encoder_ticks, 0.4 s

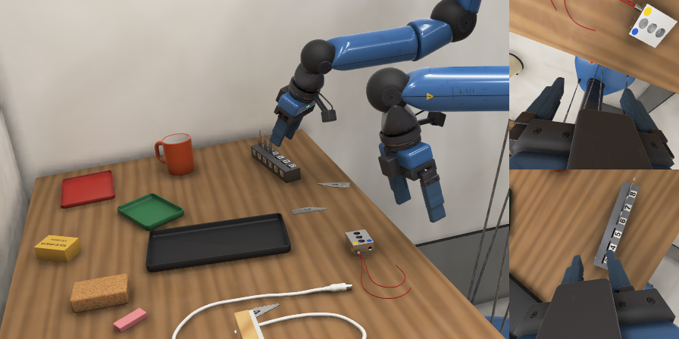R joints -11 9 82 -24 -73 55, 567 -210 117, 38 -33 -86, -65 -76 0, 40. L joints -10 -3 97 0 -106 27, 365 167 96, -22 4 -98, 29 -95 -10, 94. Torso joints 831. Base. Camera 680 1139 628, -3 -92 -40, -99 8 -11
1921,2147,2984,1770,1220,2679,40,1938,2015,3146,2048,839,2357,94,831,0,0,2048

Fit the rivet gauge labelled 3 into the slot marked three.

1804,2103,3030,1795,1249,2604,40,1938,2015,3146,2048,840,2357,94,831,0,0,2048
